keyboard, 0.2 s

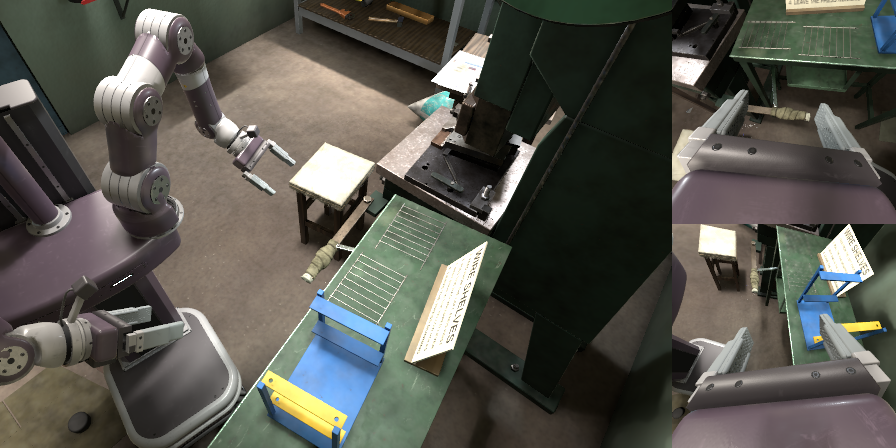R -307 690 321, 61 61 51, 79 -39 -48, 94. L -146 820 810, 76 60 -26, -47 23 -85, 94. Base. Camera 1786, 1 79 62, 100 -1 0

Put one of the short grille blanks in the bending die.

-
